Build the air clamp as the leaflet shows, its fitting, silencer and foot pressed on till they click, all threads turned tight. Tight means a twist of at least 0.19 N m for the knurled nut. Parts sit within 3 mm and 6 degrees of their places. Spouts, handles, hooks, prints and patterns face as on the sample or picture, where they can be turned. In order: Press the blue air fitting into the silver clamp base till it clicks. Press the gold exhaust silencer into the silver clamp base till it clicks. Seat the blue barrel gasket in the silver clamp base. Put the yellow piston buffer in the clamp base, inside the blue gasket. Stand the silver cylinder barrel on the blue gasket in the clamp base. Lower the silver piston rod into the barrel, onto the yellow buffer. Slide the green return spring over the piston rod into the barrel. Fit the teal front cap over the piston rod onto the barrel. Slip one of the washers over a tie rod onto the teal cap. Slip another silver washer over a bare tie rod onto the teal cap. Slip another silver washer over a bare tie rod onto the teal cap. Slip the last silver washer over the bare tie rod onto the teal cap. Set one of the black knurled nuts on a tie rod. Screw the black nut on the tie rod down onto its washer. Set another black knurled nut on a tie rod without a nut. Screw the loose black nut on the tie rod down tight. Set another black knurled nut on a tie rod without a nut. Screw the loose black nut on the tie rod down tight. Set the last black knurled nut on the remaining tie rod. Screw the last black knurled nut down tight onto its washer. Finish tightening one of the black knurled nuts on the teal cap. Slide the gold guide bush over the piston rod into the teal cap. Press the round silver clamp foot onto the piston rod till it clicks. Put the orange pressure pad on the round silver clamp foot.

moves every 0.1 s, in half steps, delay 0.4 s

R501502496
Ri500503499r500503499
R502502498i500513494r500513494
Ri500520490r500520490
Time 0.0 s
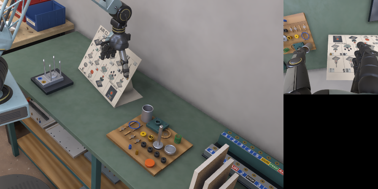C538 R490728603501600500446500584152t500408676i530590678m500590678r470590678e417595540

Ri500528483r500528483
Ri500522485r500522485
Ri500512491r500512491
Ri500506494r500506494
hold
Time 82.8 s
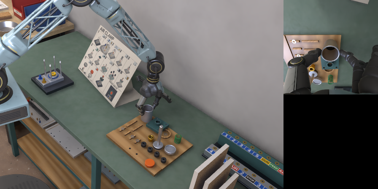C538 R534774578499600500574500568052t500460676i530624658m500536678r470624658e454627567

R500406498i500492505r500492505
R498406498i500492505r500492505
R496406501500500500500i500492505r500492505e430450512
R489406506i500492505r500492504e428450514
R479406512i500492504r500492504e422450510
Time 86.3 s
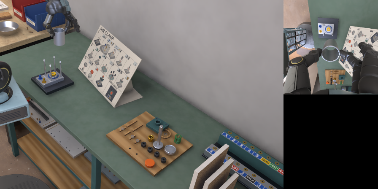C538 R412710640499600501573500568050t500462675i530594676m500535678r470595677e372584542

R495584503e512522592
R500582498
R501582496
R503582496
R504580499
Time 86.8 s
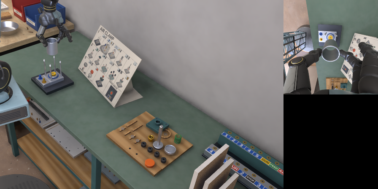C538 R402730645499600501573501568050t500462675i530594676m500535678r470595677e376587555

R503576496
R503564496
R503546496
R504524499
R503510496
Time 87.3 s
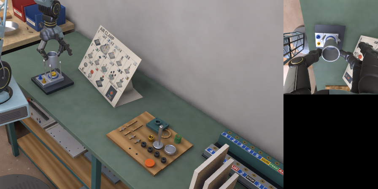C538 R402751645498600501573501568050t500462675i530594676m500535678r470595677e380591570

hold
hold
hold
hold
hold
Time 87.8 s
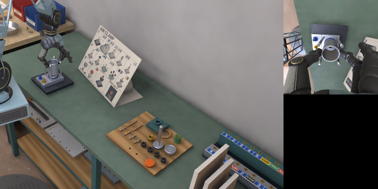C538 R402761645499600501573500568050t500462675i530594676m500535678r470595677e384595578

hold
R504498499
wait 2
R503502496
hold
R501504496
R501508496
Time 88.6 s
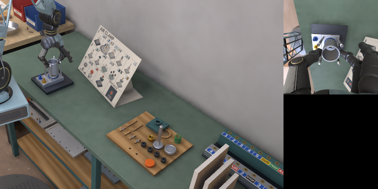C538 R402761645499600501573500568050t500462675i530594676m500535678r470595677e384595578

R501510496
R501512496500500498500
R501512496
R501514496
R502514498
R502514498
R502510498
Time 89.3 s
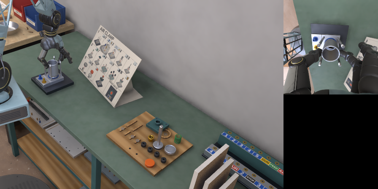C538 R402762645499600501573500568050t500462675i530594676m500535678r470595677e384595579

hold
hold
Rt500514497m500477494
Rt500505499m500492498
Rt500499500m500500501
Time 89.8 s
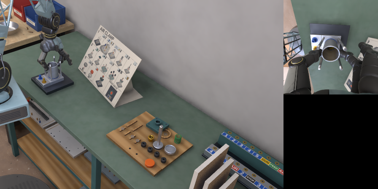C538 R401765644500600501573499568050t500462675i530594676m500535678r470595677e384597582

Rm500501500
Rt500499500
Rm500500499
Rt500497500m500502500
Rt500495500i500510495m500505500r500510495
Rt500494500i500517491m500505500r500517491
Rt500497500i500517491r500517490
R502492498i500516489m500501500r500515490
R502478498i500514490r500512491
R505454497i500512491r500511491
R507432493r500508493
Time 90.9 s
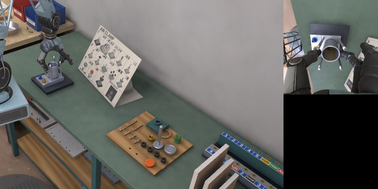C538 R401766644500600501573499568062t500456675i530602672m500541678r470603673e384597582

R517416487
R527412479i500501499
R543418468
R558428457
R570444447
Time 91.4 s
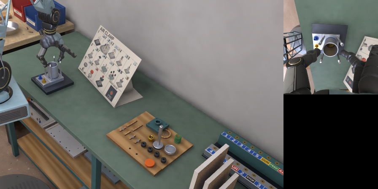C538 R402757644500600501573499568064t500455675i530624658m500542678r470622659e382593574

R580460439498498502500
R587478434i500502498
R592492431
R595504428500498500500
R595510426
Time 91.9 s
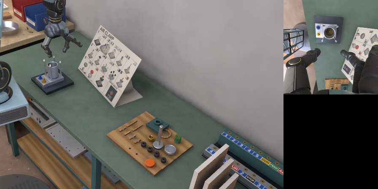C538 R412737636500600502573499568064t500455675i530623658m500542678r470625657e378587555

R595514426
R595514428498498500500
R595514428
R595514428
R595514428498500498500
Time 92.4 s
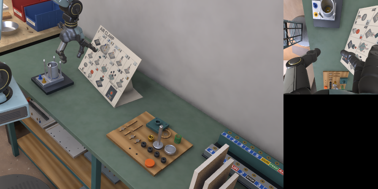C538 R435734618499600502572499570064t500455675i530623659m500542678r470625657e382586549

R595514428498498498500
R595514428
R595512428
R593514427
R593514427498498500500
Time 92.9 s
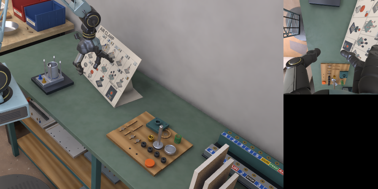C538 R458737600499600502571500570064t500455675i530623659m500542678r470625657e391588551

R595514428e539516518
R595514428e540518516
R593514427500498498500e540518512
R593514427
R595514428
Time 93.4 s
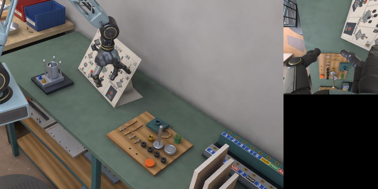C538 R481740582499600501570500571064t500455675i530623659m500542678r470625657e405592552

R595514428
R594512430498498500500
R592512429
R592514431
R590514431
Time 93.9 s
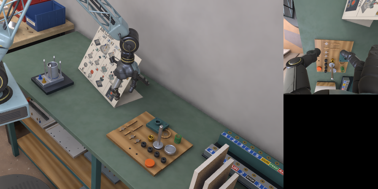C538 R505742564499600501569500573064t500455675i530623659m500542678r470625657e422599552

R586514432500498498500
R583514433
R578516440
R570516449
R553514462
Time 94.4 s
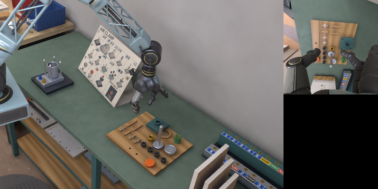C538 R527745546499600500568501573064t500455675i530623659m500542678r470625657e439609548

R534512472
R519510486
R509506494
hold
R502502498500498500500
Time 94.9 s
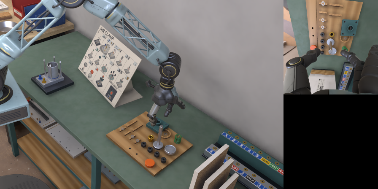C538 R545748532499600501567500574064t500455675i530623659m500542678r470625657e453619541

hold
R502504498
hold
hold
R502504500
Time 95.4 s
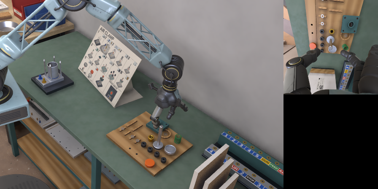C538 R547748530500600501567500574064t500455675i530623659m500542678r470625657e454620540

hold
hold
hold
R502514498t500503500i500502498m500497500
R502522498498500500500t500507500m500493500
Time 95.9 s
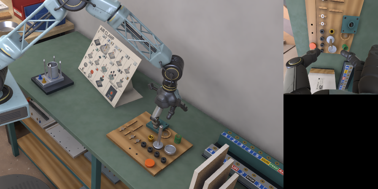C538 R547749530500600501567500574064t500455675i530623659m500542678r470625657e454620540

R502530500t500510500m500490500e485490534
R504528501t500511500m500489500e485490534
R502530500t500511500m500488500
R503528496t500507500m500494500
R503528496t500508498i500501499m500488497r500497502
R502526498t500500501i500503497m500499500r500501500
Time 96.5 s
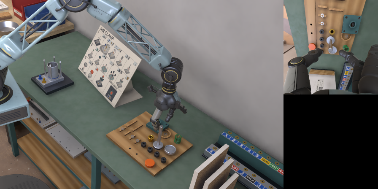C538 R547753531500600500567500574050t500462675i530622659m500535678r470625657e456622541

Rt500502501i500503497m500498501r500501499
Rt500504499i500503497m500494499r500501500
R502502498t500518494i500499500m500474490r500495504
Rt500502500i500504497m500501500r500500501
Ri500503497r500501499
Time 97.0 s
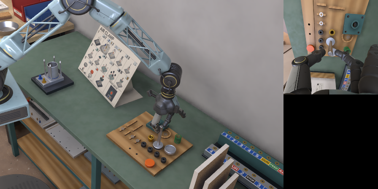C538 R547759531500600500567500574029t500471675i530621660m500523677r470623658e458624542

Rt500495503i500506494m500513505
Rm500507502
Rt500502501m500497501
R502506498t500505500m500494500
Rt500506500
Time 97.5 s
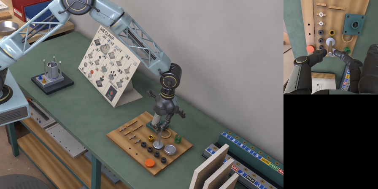C538 R547759531500600500567500574022t500475675i530620661m500521677r470623658e458624542

Rt500506500m500494500
Rt500506500m500494500
Rt500506500m500494500
R502502498t500502499m500498499
Rt500513494i500503497m500480491r500497503
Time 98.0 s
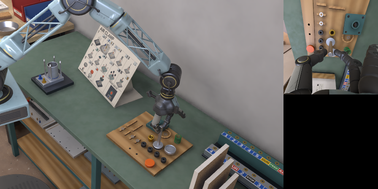C538 R547759531500600500567500574018t500478676i530619662m500520679r470624657e458625542

R502504498t500524488i500500499m500464479r500493506
R502500498t500532482i500496503m500453469
R502486498t500531483i500495504m500454470r500492506
R500468500i500496503r500492506
R490446510i500497502r500492506
R473430521r500492505
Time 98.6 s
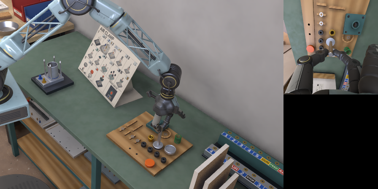C538 R547759531500600500567500574010t500482676i530617663m500515678r470622659e458625542

R456428536i500498501r500492505
R441436547i500497502r500492505
R429452557t500529484i500496502r500492505
R424462562
R417470565i500497502
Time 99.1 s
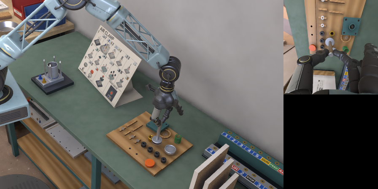C538 R544750533500600500567500574008t500483675i530609669m500515678r470610669e452619543

R417476567i500496502r500499500
R415480566502500500500
R413484568
R411484567i500497501r500497501
R412484570
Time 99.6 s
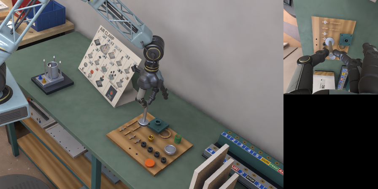C538 R526737547501600500567500574008t500484675i530605672m500515678r470600675e434605547

R412484570t500529485i500496501r500496502
R412484570i500496502
R413484568
R413484568
R413484568
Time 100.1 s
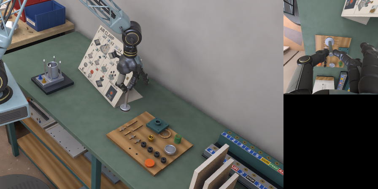C538 R503732565501600500567499574008t500484675i530599675m500515678r470597675e414595549

R413482568
R413482568502500500500
R413484568
R412484570
R414484570
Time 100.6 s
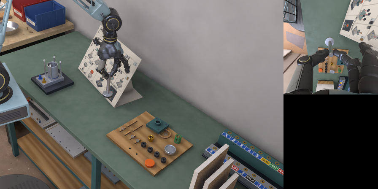C538 R480728583501600500567499574008t500484675i530595676m500515678r470595677e397588547

R413484568
R413484568
R413484568
R413484568
R414484568
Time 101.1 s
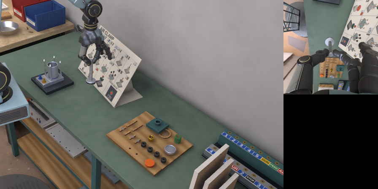C538 R457723601502600501567498574008t500484675i530595676m500515678r470595677e383585543

R415484566502500500500
R417486567
R417490565
R420498563
R422506562
